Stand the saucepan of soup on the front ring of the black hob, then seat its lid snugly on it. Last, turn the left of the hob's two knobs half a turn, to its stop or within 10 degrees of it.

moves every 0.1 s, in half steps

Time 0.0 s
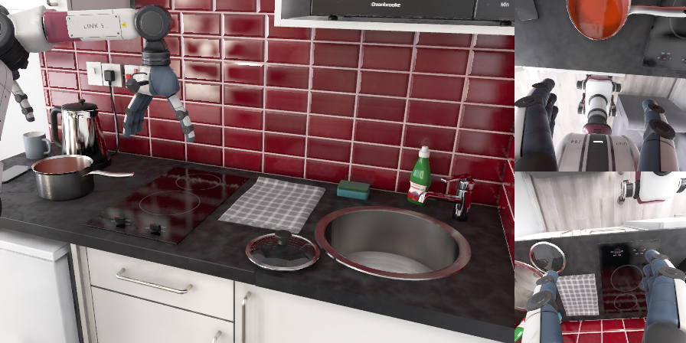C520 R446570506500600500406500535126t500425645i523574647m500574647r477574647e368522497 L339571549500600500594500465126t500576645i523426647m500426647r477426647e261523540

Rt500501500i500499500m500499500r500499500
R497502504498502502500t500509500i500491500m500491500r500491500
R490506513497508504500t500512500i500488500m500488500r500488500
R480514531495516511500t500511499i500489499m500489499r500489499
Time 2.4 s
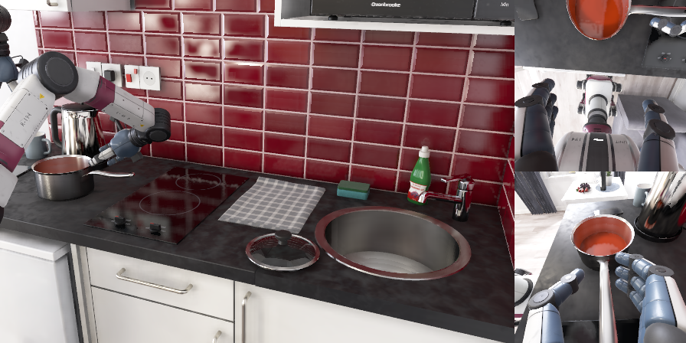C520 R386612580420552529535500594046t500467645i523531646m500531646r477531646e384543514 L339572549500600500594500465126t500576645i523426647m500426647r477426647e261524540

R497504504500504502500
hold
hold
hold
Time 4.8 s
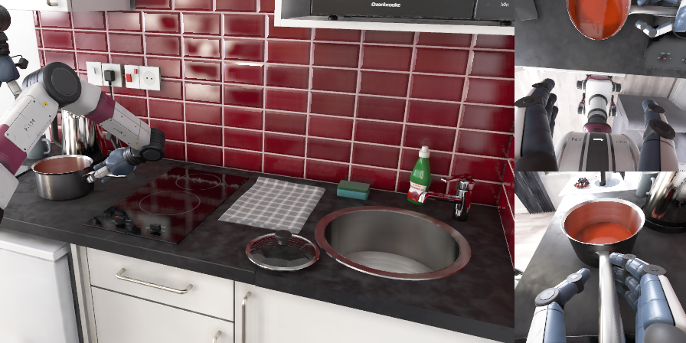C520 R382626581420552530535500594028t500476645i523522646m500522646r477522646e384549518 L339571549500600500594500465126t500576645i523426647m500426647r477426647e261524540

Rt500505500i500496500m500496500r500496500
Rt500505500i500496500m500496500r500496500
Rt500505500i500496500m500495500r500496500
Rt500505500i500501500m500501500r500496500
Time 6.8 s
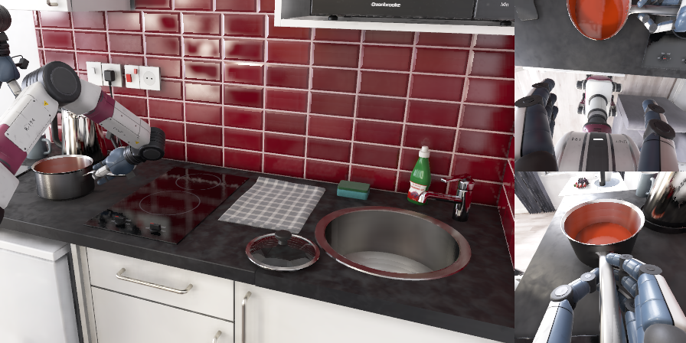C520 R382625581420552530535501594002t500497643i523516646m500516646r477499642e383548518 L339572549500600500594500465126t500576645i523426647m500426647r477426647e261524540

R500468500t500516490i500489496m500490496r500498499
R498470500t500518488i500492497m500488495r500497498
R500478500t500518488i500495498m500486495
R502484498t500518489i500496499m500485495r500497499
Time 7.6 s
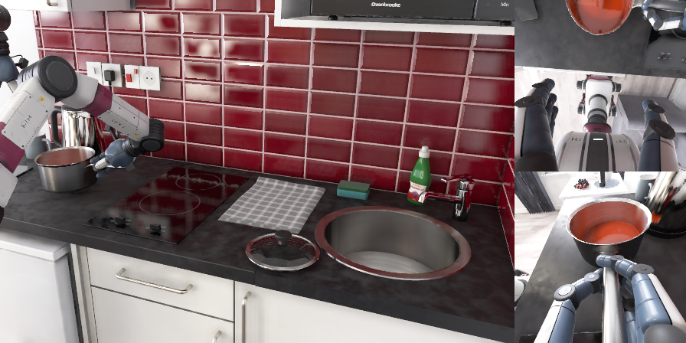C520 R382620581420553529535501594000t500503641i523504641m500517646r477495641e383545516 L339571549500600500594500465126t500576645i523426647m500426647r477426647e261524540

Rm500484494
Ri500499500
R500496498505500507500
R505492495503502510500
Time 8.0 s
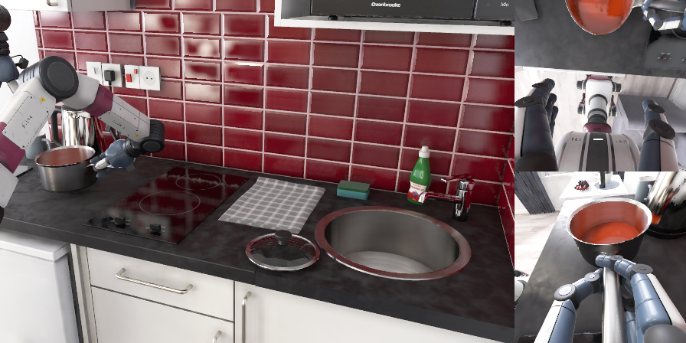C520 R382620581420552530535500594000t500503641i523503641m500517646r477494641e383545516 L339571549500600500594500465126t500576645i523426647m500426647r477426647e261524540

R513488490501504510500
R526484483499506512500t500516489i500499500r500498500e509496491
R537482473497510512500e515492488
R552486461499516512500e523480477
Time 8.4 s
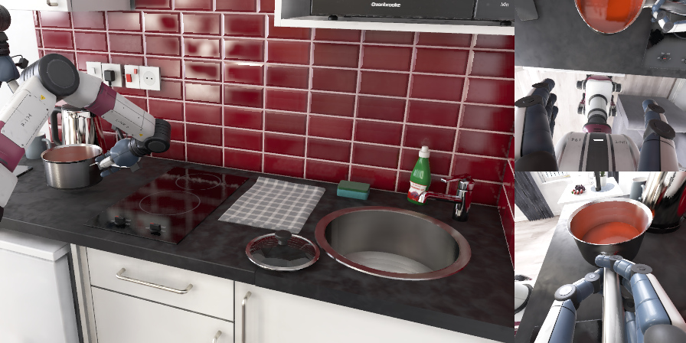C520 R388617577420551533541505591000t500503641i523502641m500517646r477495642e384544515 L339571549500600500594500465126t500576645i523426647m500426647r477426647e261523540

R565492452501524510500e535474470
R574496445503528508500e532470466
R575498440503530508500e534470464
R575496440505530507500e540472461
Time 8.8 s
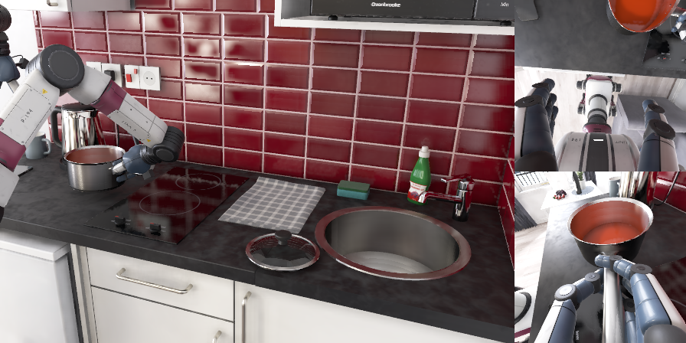C520 R404617566429550550560506580000t500504641i523502641m500517646r477495642e390538509 L339571549500600500594500465126t500576645i523426647m500426647r477426647e261523540

R573500441505530505500e536478465
R574500445505532505500e536478463
R572498447505532505500e532480466
R570494447505532505500e536482463
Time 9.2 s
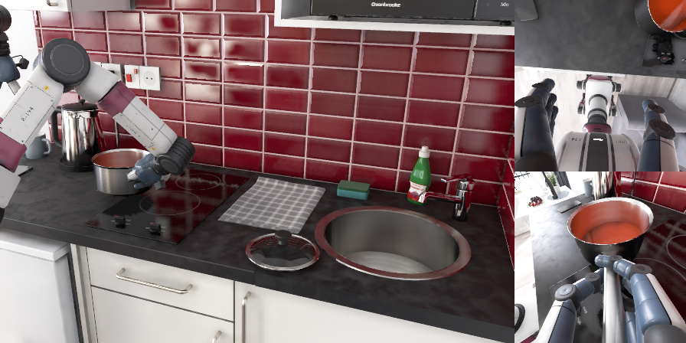C520 R420618554443550565577507563000t500504641i523502641m500517646r477495642e396534502 L339571549500600500594500465126t500576645i523426647m500426647r477426647e261524540

R568498449505530505500e534484466
R567498454507530505500e530486468
R565498456506530503500e530488468
R560498460506530503500e526486469
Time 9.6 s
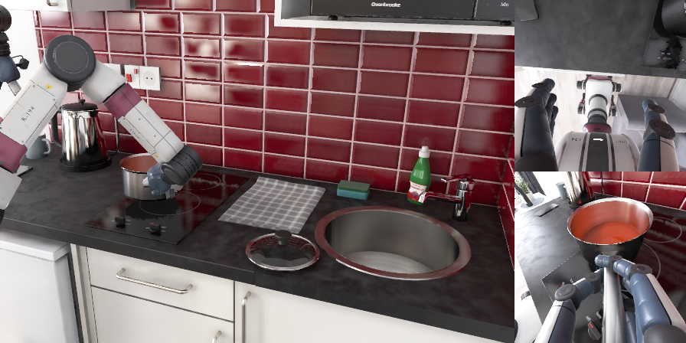C520 R435618545459550576590508544000t500504641i523502641m500517646r477495642e402532497 L339572549500600500594500465126t500576645i523426647m500426647r477426647e261524540

R552498465506526503500e525490473
R541506473506520503500e522496481
R528514482506514503500e519504492
R513522492e520510498
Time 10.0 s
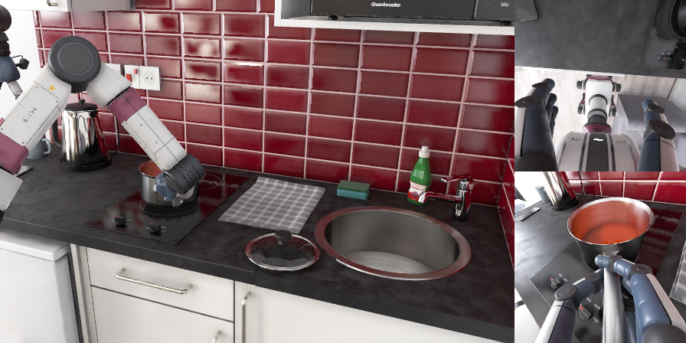C520 R442620541469551580595509531000t500504641i523502641m500517646r477495642e406533494 L339572549500600500594500465126t500576645i523426647m500426647r477426647e261524540

R504524498e522508495
R500518498m500482494r500497498e518508498
R500514498505500493500t500511493m500488496r500498499e513504494
Rt500503498m500496499r500499500
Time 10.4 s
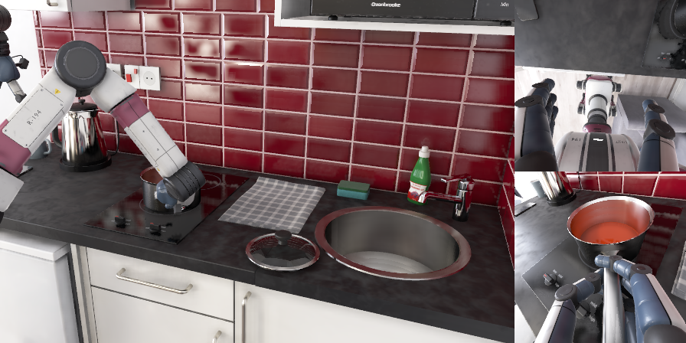C520 R443625541471552580595506531000t500504641i523502641m500517647r477494641e408535495 L339571549500600500594500465126t500576645i523426647m500426647r477426647e261524540

R498502498t500499500i500501500m500501500r500501501
Rt500498500i500503500m500503500r500503500
Rt500497500i500504501m500503500r500504500
Rt500494500i500506501m500505499r500506500
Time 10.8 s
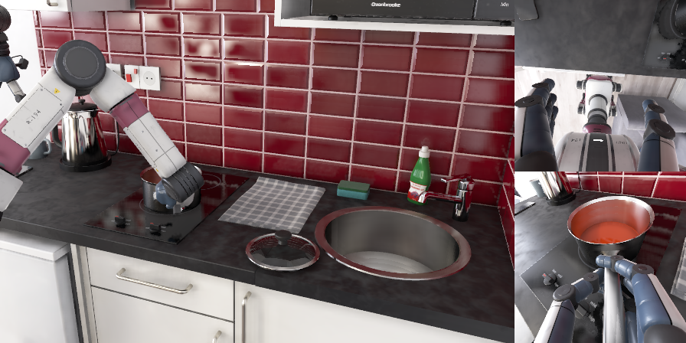C520 R443625540471551581595506530002t500501641i523504641m500520647r477498642e409535494 L339572549500600500594500465126t500576645i523426647m500426647r477426647e261524540

Rt500477502i500516503m500514499r500519503
Rt500471503i500527504m500522499r500534503
Rt500471503i500537504m500527499r500526504
Rt500479502i500535502m500513500r500520502
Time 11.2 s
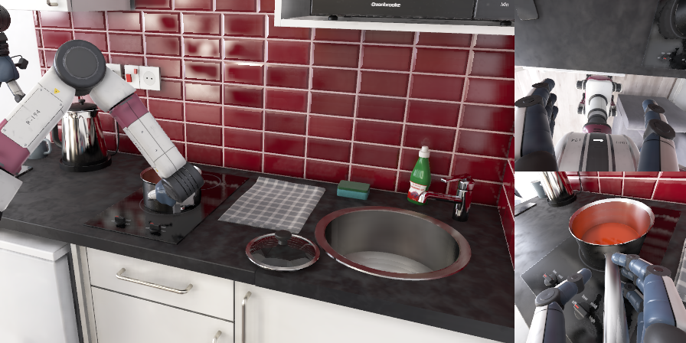C520 R443625540471551581595505531052t500474645i523533646m500544646r477527646e409534494 L339572549500600500594500465126t500576645i523426647m500426647r477426647e261524540

R502504500i500533499m500501500
Rt500493500i500505500m500493500
Ri500490501m500492500
Ri500483501m500492500
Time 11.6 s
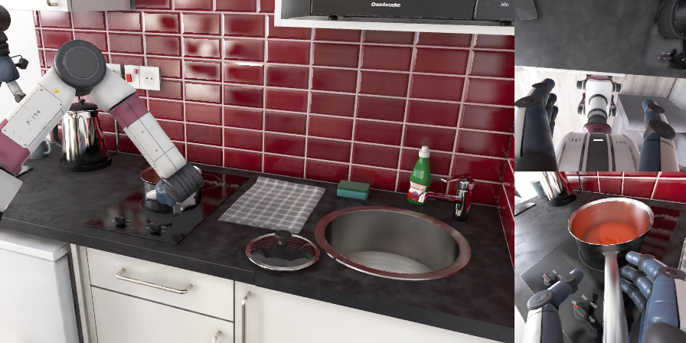C520 R443625540471551581595505530056t500465645i523543646m500539646r477533646e409535494 L339572549500600500594500465126t500576645i523426647m500426647r477426647e261524540

Rr500501500
hold
hold
R508498503t500496500i500503500m500503500r500504500
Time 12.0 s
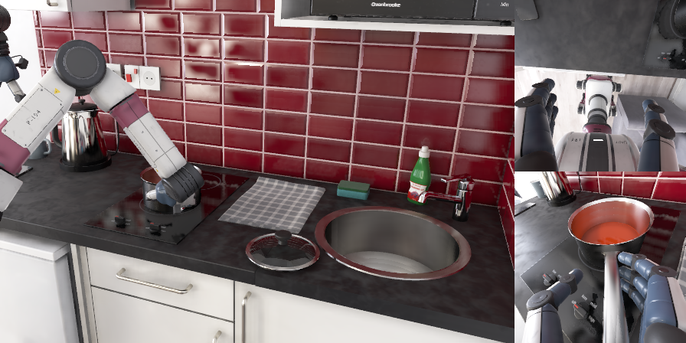C520 R443625540471551581595506530052t500465645i523535646m500535646r477534646e409535494 L339572549500600500594500465126t500576645i523426647m500426647r477426647e261524540

R517490504i500503500
R518470500500500502500t500496500r500504500
R515446492498504500500
R514422482494508499500e454458483
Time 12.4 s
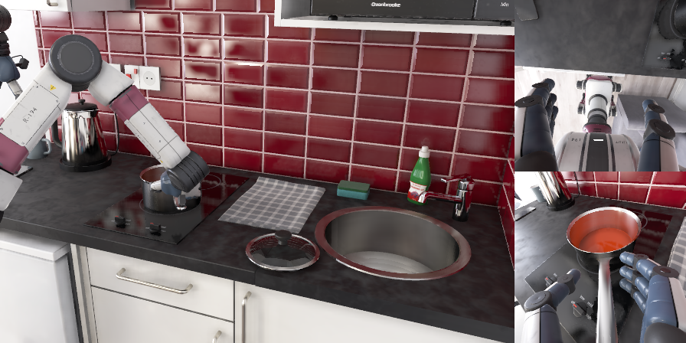C520 R446619540472551581595506529059t500461645i523538646m500537646r477538646e407532492 L339572549500600500594500465126t500576645i523426647m500426647r477426647e261524540

R519412474488514499500e439458491
R542432465478526501500e438480518
R563460458468538500500e450500532
R579482454464542500500e472512532
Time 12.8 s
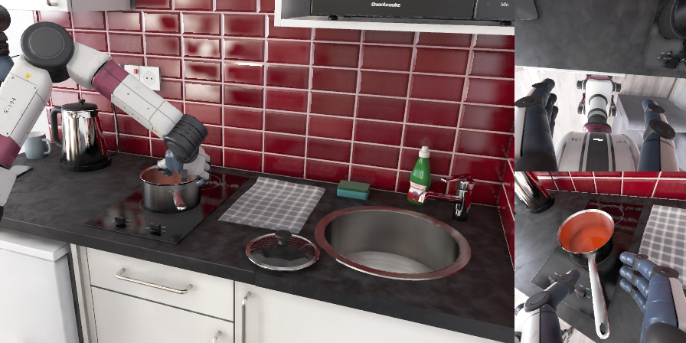C520 R457604531489566574599509506059t500461645i523538646m500538646r477538646e395527494 L339572549500600500594500465126t500576645i523426647m500426647r477426647e261524540

R587490453466540498500e493516525
R592496448469534498500e518520516
R596498446474528499500e537524508
R598502446480524498500e552526498
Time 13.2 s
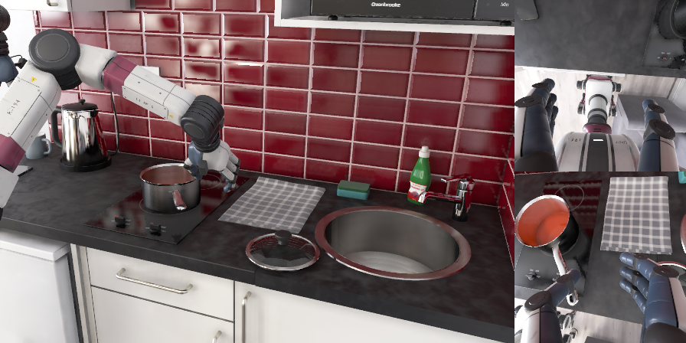C520 R477603520505580560598508481059t500461645i523538646m500538646r477538646e398531497 L339571549500600500594500465126t500576645i523426647m500426647r477426647e261524540

R598504446486518498500e563528488
R598502444488516499500e568530482
R598502444488516499500e568534480
R596502446488514497500e571530467
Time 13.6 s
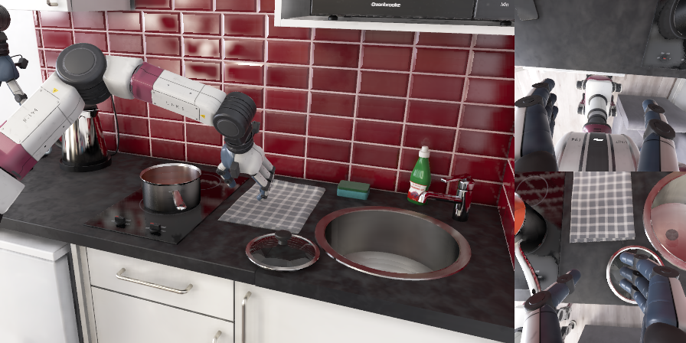C520 R498604508511586551595505470059t500461645i523538646m500538646r477538646e413537494 L339571549500600500594500465126t500576645i523426647m500426647r477426647e261524540

R594506446488514497500
R590520449488516497500
R579540456488514497500
R549562474490512499500
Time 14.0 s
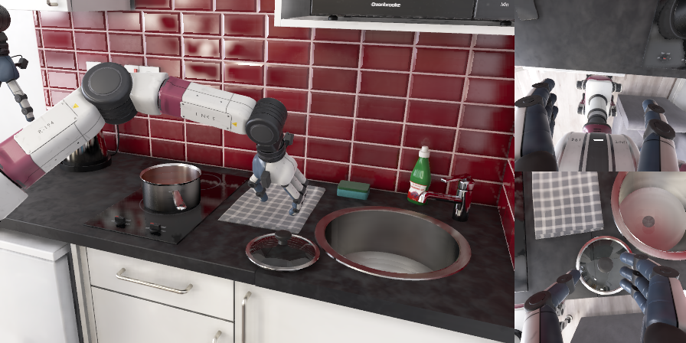C520 R515609498516590541592502460059t500461645i523538646m500538646r477538646e427546486 L339571549500600500594500465126t500576645i523426647m500426647r477426647e261524540

R519572492494510499500
R502558500e502522520
R498536500498502498500
R500518500
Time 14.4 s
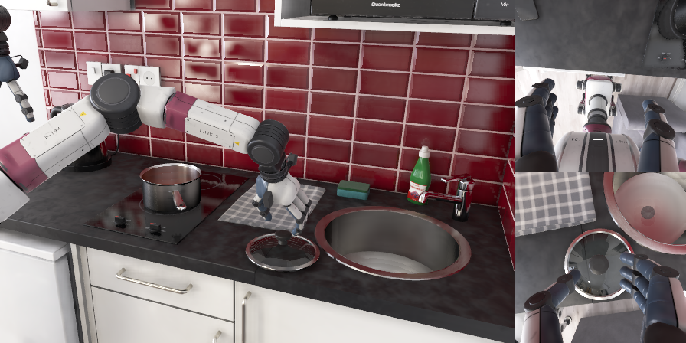C520 R517620498518591538590500457059t500461645i523538646m500538646r477538646e429551489 L339571549500600500594500465126t500576645i523426647m500426647r477426647e261524540

hold
hold
hold
R500508502t500501500
R501516506i500499500m500499500r500499500
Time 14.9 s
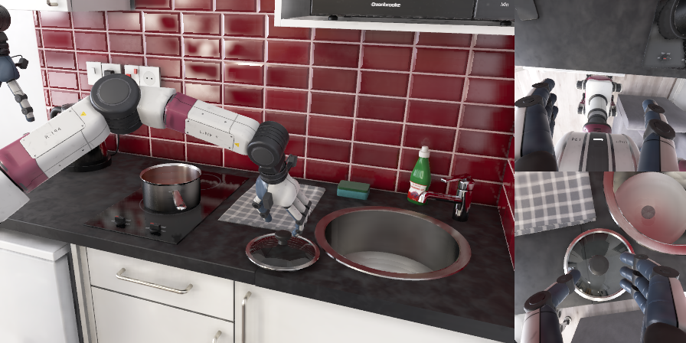C520 R517621498518591538590500457059t500461645i523538646m500538646r477538646e429552489 L339571549500600500594500465126t500576645i523426647m500426647r477426647e261524540

R503528510
R503538512
R503538510
R501530506
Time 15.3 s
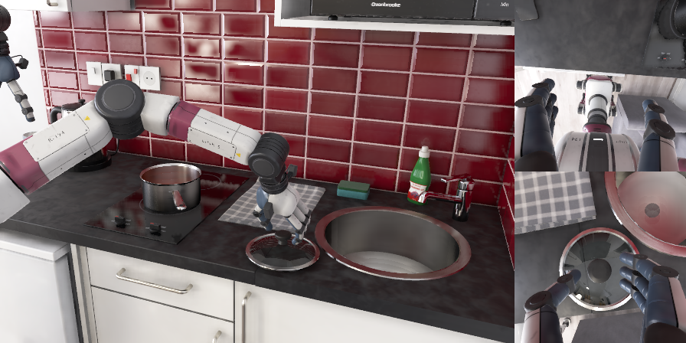C520 R517628500518591538590500457058t500461645i523537646m500537646r477537646e431555490 L339572549500600500594500465126t500576645i523426647m500426647r477426647e261524540

R500522502
R500518500
R500512500
hold
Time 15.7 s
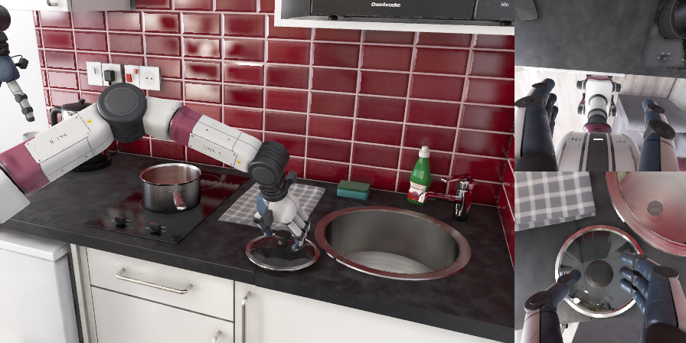C520 R517632501518591538590500457058t500461645i523537647m500537646r477537646e431556490 L339571549500600500594500465126t500576645i523426647m500426647r477426647e261524540

hold
Rt500504500i500496500m500496500r500496500
Rt500505500i500495500m500495500r500495500
Rt500505500i500495500r500495500
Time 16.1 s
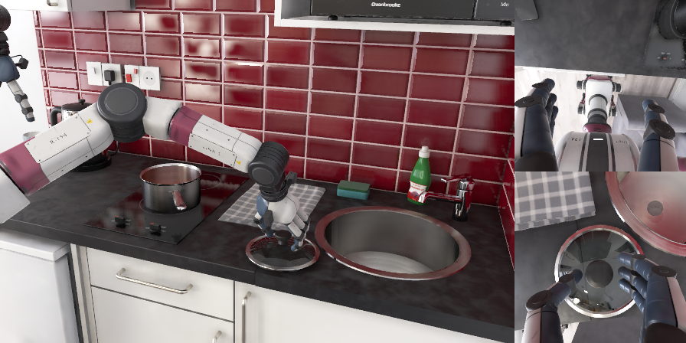C520 R517632500518591538590500457053t500463645i523534647m500534646r477536646e431556490 L339571549500600500594500465126t500576645i523426647m500426647r477426647e261524540

Rt500505500i500495500m500495500r500495500
Rt500505500i500495500m500495500r500495500
Rt500505500i500495500r500495500
Rt500505500i500495500m500495500r500495500
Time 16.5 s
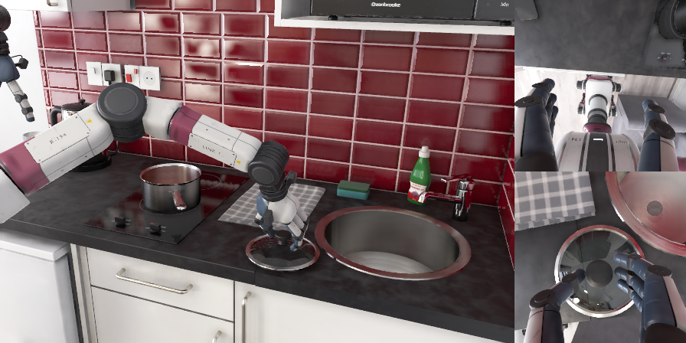C520 R517631500518591538590500457042t500469645i523528647m500529646r477533647e431556490 L339571549500600500594500465126t500576645i523426647m500426647r477426647e261524540

Rt500505500i500495500m500496500r500495500
Rt500501500i500495500m500496500r500495500
R500502500i500495500m500496500
Rt500499500i500495500m500496500
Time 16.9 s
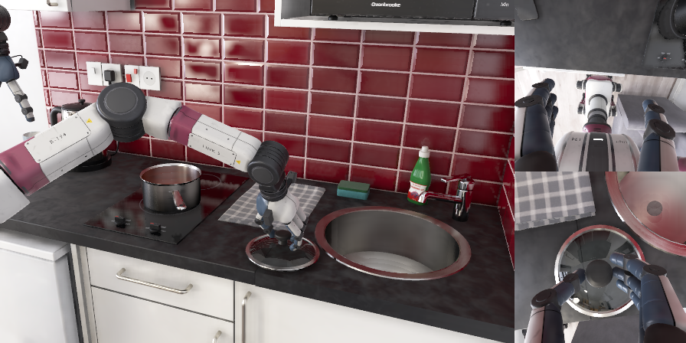C520 R517631500518591538590500457037t500470645i523523647m500525646r477532647e431556490 L339571549500600500594500465126t500576645i523426647m500426647r477426647e261524540

Ri500495500m500496500r500494500
Ri500495500m500501500
Ri500495500r500494500
Ri500495500
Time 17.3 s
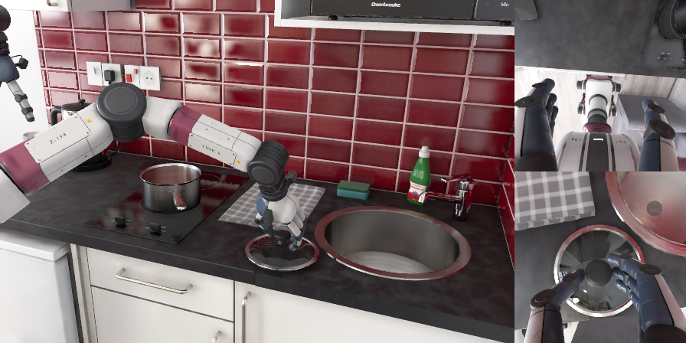C520 R517631500518591538590500457038t500469645i523517647m500525647r477531647e431556490 L339571549500600500594500465126t500576645i523426647m500426647r477426647e261524540

Ri500495500r500494499
Ri500495500r500493499
Ri500495500
Ri500494500
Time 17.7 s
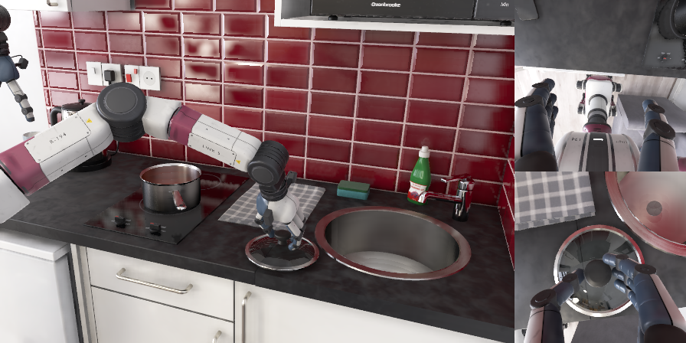C520 R517631500519591538590499457039t500468645i523513647m500525647r477528647e431556490 L339571549500600500594500465126t500576645i523426647m500426647r477426647e261524540

Ri500494500
Ri500493499r500495500
Ri500493499r500495500
Rr500495500
Rr500494500
Rt500502499
Rt500501499r500494499
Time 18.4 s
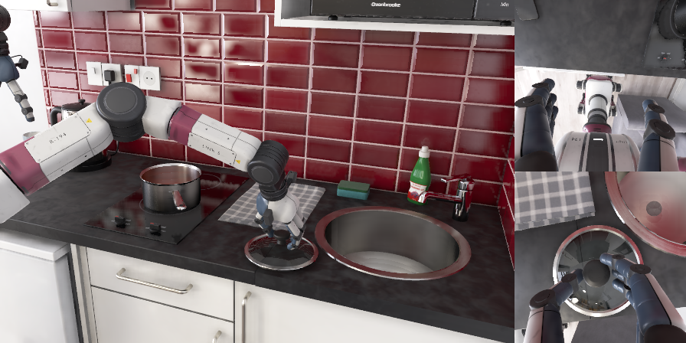C520 R517631500519591538590499457041t500467646i523509648m500525647r477526647e431556490 L339571549500600500594500465126t500576645i523426647m500426647r477426647e261524540

Rr500493499
Rt500501499
Rt500501500
Rt500501500
Rt500501500r500495500
hold
Rr500494500
hold
Rt500501500r500494500
Rr500493499
hold
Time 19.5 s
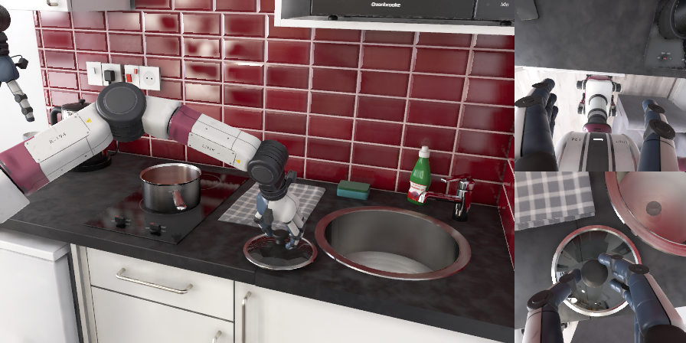C520 R517631500519591538590499457044t500463646i523507648m500525647r477521647e431556490 L339571549500600500594500465126t500576645i523426647m500426647r477426647e261524540

Rr500493499
Rt500501499
hold
Rr500493499
Rt500501500
Rt500501500
Rr500493499
Rt500501500
hold
Rr500493499
hold
Rr500498499
Rt500511498i500494498m500495499r500493498
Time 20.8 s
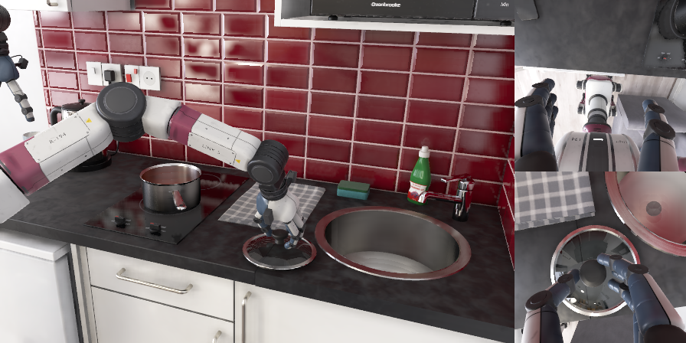C520 R517631500519591538590499457046t500461645i523505647m500525647r477519647e431556490 L339571549500600500594500465126t500576645i523426647m500426647r477426647e261524540

Rt500522495i500489495m500490497r500488496
R500500500t500529492i500486493m500486496r500484494
R500494500m500490497e498504504
R502482500t500527492i500484493m500490498r500488497e498498500
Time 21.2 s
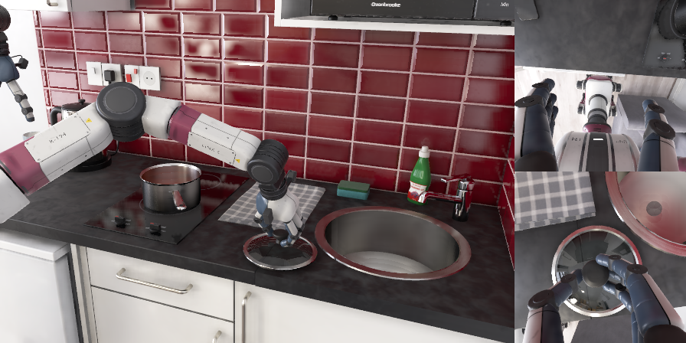C520 R517631500519591538590499457034t500467645i523503646m500519645r477510644e431556491 L339571549500600500594500465126t500576645i523426647m500426647r477426647e261524540

R500472500i500482492m500487496r500494499
R498472500t500523493i500480491m500484495
R498480500
R500490502
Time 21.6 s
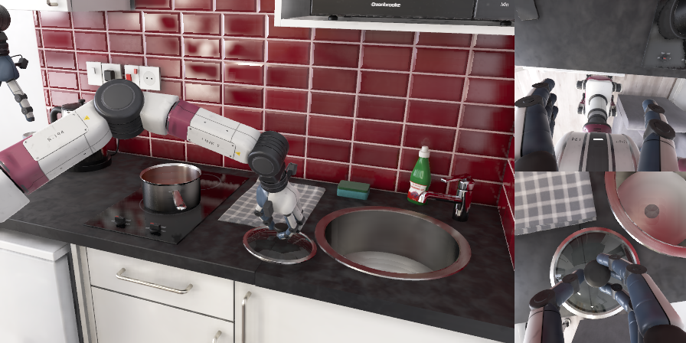C520 R517626500518591538590500457034t500469644i523504648m500521646r477504642e430554490 L339571549500600500594500465126t500576645i523426647m500426647r477426647e261524540

hold
hold
R500498498
hold
Re502482482
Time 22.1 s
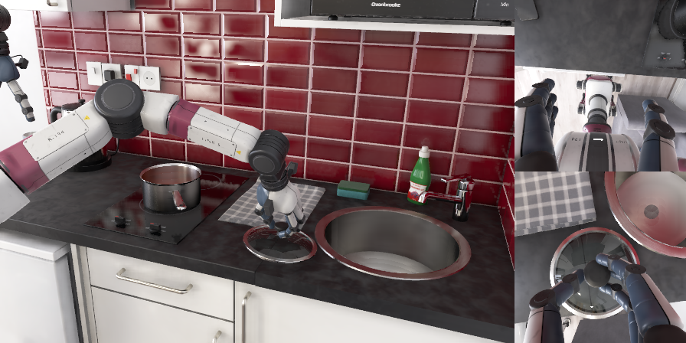C520 R517626500518591538590500457034t500469644i523503648m500521646r477503642e430554490 L339571549500600500594500465126t500576645i523426647m500426647r477426647e261524540

Re503464457
Rt500522493i500481490m500483494e506458447
Re507464445
Re509468440
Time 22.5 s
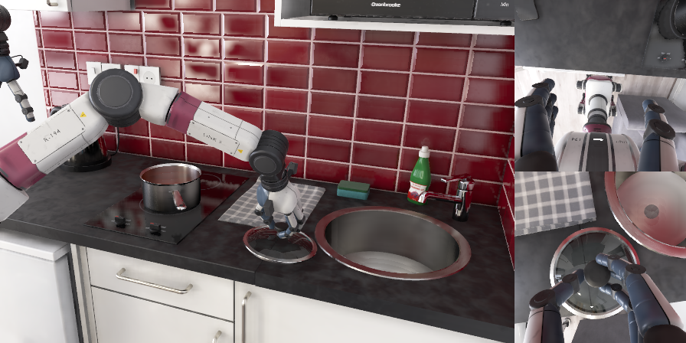C520 R517626500518591538590500457034t500469644i523503647m500521646r477503642e431547480 L339571549500600500594500465126t500576645i523426647m500426647r477426647e261524540

Re513474438
Re511480442
R498488500
R498474502
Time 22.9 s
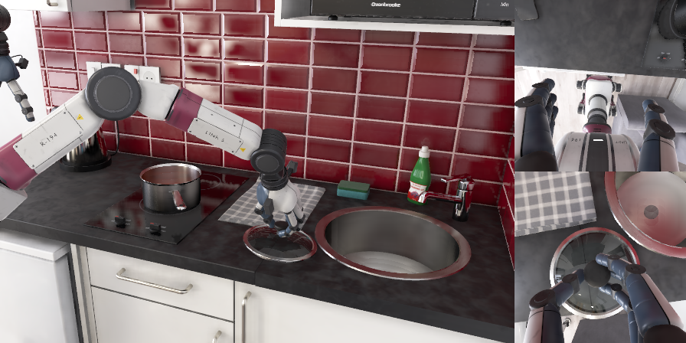C520 R517625500518591538590500457034t500469644i523503647m500521646r477503642e433542470 L339571549500600500594500465126t500576645i523426647m500426647r477426647e261523540

R497448504
R495426505500500498500
R491406505
R483396512500500498500i500481489m500482493
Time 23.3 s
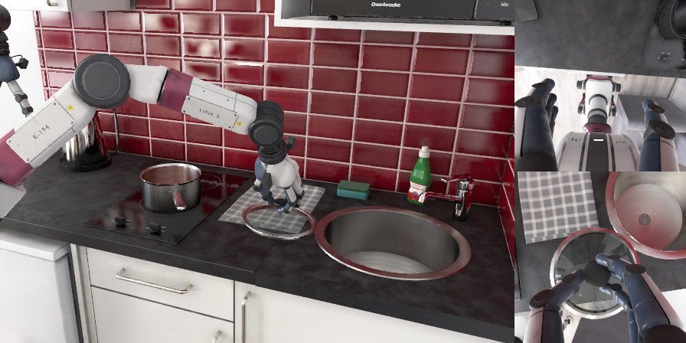C520 R516608502519590538590499457034t500469644i523503647m500521646r477503642e429537470 L339571549500600500594500465126t500576645i523426647m500426647r477426647e261523540

R462418535500500498500
R439450558500500496500
R420476574
R415492579500500498500
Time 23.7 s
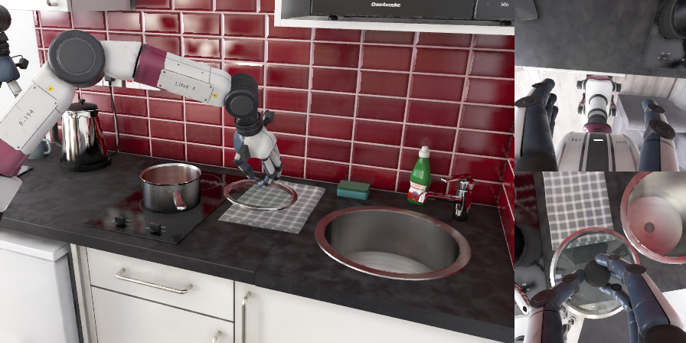C520 R502598514522590538590497457034t500469644i523503647m500521646r477503642e416528475 L339572549500600500594500465126t500576645i523426647m500426647r477426647e261524540

R415498577500500498500
R417500577
R415500577500500498500
R415500579
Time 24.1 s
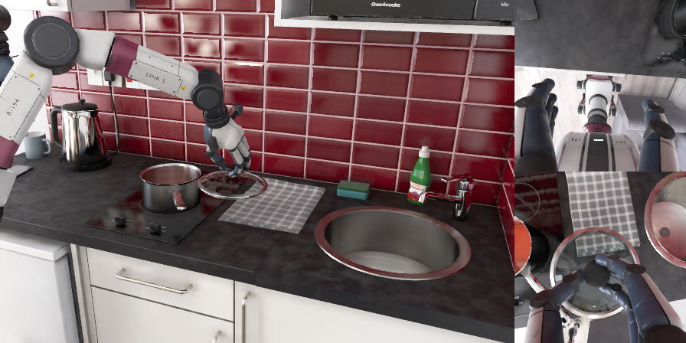C520 R484599531524590538590494456034t500469644i523503647m500521646r477503642e401522484 L339571549500600500594500465126t500576645i523426647m500426647r477426647e261524540

R415498577500500498500
R417498577
R417498577500498498500e429506543
R415500579
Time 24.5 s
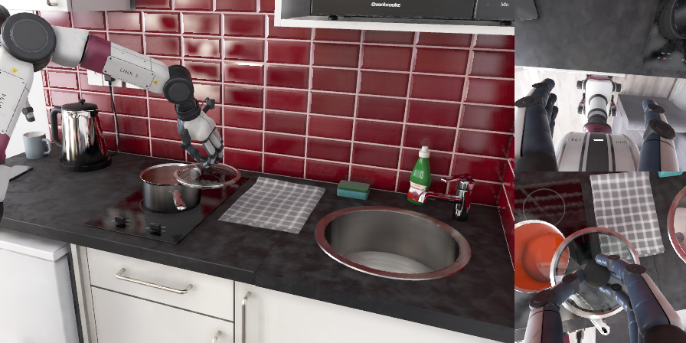C520 R466599547525589537590493457034t500469644i523503647m500521646r477503642e385522493 L339571549500600500594500465126t500576645i523426647m500426647r477426647e261523540

R415500579500500498500
R417500577500500498500
R417498577500500498500
R418500574e448514518
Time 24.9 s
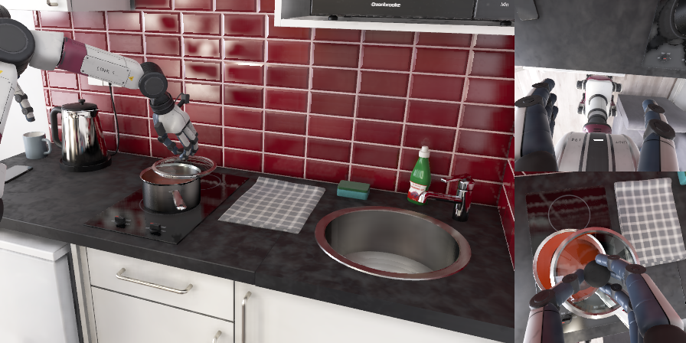C520 R448599564527589537590491456034t500469644i523503647m500521646r477503642e370526500 L339571549500600500594500465126t500576645i523426647m500426647r477426647e261524540

R431508563e470506506
R449516546500498498500e490500499
R473522525
R489528507502500500500t500521494m500481492
